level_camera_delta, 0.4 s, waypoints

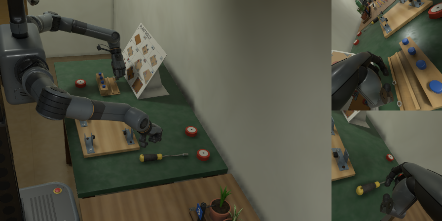R 29 1079 1260, 1 100 0, 63 -1 78, 8, tips 17 29 107, 25 64 109, 6 44 75, -13 40 66. L -174 1178 1940, 0 100 1, -46 -1 89, 8, tips 17 -29 107, 25 -64 109, 6 -44 75, -13 -40 67. Base. Camera 2022, 5 58 81, 100 -9 0

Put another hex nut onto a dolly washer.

R500500500t500500500i500500500m500500500r500500500 L497532495500500500500t500500500i500500500m500500500r500500499 B500500500
